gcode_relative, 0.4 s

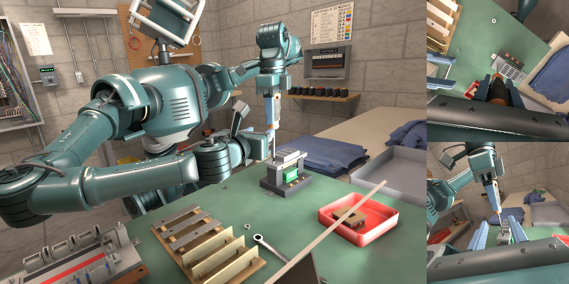R 398 -74 221, -4 100 -5, 100 4 0, 44. L 389 29 232, 0 0 -100, -2 100 0, 33. Base. Camera 643 -582 401, -58 75 -33, 81 58 -10

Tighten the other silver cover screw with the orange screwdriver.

T2 G91 G1 X2.0 Y-1.5 Z-1.1 A0.1 B-0.4 C-31.9 S0.0
